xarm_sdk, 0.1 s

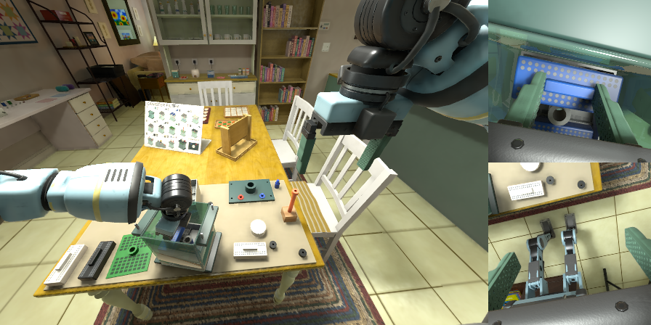R 388 -191 430, 0 0 -100, 0 -100 0, 110. L 469 201 117, 8 33 -94, 97 -23 0, 49. Base. Camera 173 -8 617, 78 -7 -62, -9 -100 0
right.set_servo_cartesian([388.1, -191.0, 429.8, -179.8, 0.0, 0.0])
right.set_gripper_position(850)
left.set_servo_cartesian([468.5, 201.1, 116.5, 179.8, -20.0, 76.5])
left.set_gripper_position(377)
base.move(0.0, 0.0, 0.0)

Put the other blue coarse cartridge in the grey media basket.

right.set_servo_cartesian([388.2, -191.0, 429.7, -179.8, 0.1, 0.0])
left.set_servo_cartesian([468.6, 202.1, 105.5, 179.8, -20.0, 76.3])
left.set_gripper_position(300)
base.move(-0.1, 0.1, 0.0)
